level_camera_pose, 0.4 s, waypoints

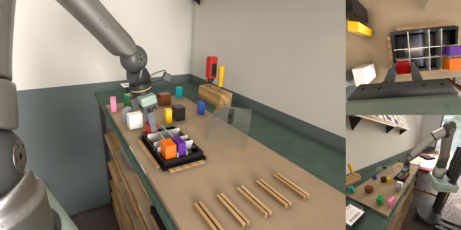R -67 326 680, 19 98 9, 43 0 -90, 35. Base. Camera 401, 1 39 92, 100 -1 0
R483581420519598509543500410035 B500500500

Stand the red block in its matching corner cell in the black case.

R483581420519598509543500410045
